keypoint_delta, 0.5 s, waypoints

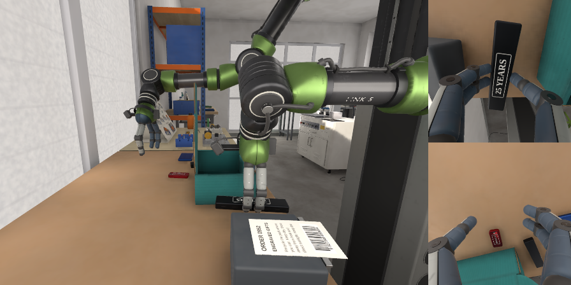R -229 180 700, 0 100 1, 17 -1 98, 73, tips 0 -46 146, 12 45 147, -12 45 146. L 79 213 394, 0 100 0, 7 0 100, 27, tips 0 24 145, 12 -20 147, -12 -21 147. Base. Camera 271, 0 22 97, 100 -1 0

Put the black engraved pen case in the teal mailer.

R500500500500501501500501501t500499500i500499500m500500500 L528478509449495494421488533t500490497i500510497m500509498 B500500500
